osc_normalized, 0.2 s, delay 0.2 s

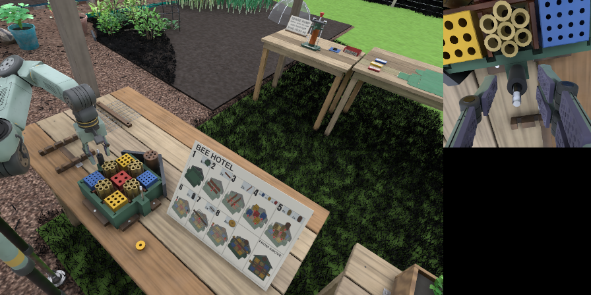R 469 -71 126, 0 0 -100, -99 17 0, 46. Base. Camera 207 -785 821, 61 41 -68, 63 -77 10

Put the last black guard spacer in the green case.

[-0.067, -0.202, 0.177, 0.000, 0.011, 0.015, 0.23, 0.000, 0.000, 0.000]
